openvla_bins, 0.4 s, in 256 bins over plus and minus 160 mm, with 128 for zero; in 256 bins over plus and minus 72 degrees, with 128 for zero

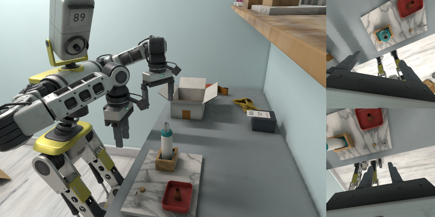R -127 96 745, 2 91 41, -23 41 -89, 42. L -17 -29 926, 2 92 40, -77 27 -57, 110. Base. Camera 632, -2 -91 -41

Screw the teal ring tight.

128 128 128 128 128 128 96 125 123 131 128 128 128 254 128 128 128
